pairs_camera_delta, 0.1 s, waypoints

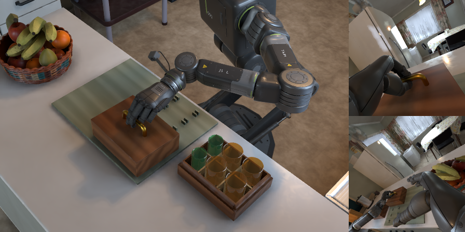R -217 -490 1453, 55 73 -40, -83 41 -38, 96, tips 15 -12 123, 21 106 124, 4 106 125, -13 107 122, -28 104 102. L -118 17 1261, -51 80 31, 42 -8 91, 0, tips 15 -40 124, 23 -50 125, 6 -48 124, -10 -40 60, -21 -40 54. Base. Camera 1039, 2 -68 -73

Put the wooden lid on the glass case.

R: position x=+0 y=+0 z=+0 rotation rx=+0.0 ry=+0.0 rz=+0.0 | L: position x=+0 y=-14 z=-15 rotation rx=-0.1 ry=-0.3 rz=-0.4 thumb thumb_x=+2 thumb_y=-13 thumb_z=-5 index index_x=-2 index_y=+7 index_z=-3 middle middle_x=-1 middle_y=+5 middle_z=-3 ring ring_x=+0 ring_y=-1 ring_z=-3 little little_x=+0 little_y=-1 little_z=-2 | base forward=+0 left=+0 turn_left=+0.0
